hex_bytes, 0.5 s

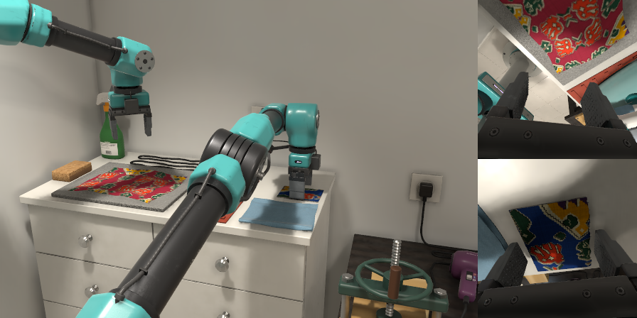R 165 464 1160, 0 100 -1, 32 1 95, 94. L -279 302 1146, 0 100 0, 93 0 37, 73. Camera 485, 0 31 95, 100 1 0

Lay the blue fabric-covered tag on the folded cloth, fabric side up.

7FD7F588E8008008000147FF800800800800800384
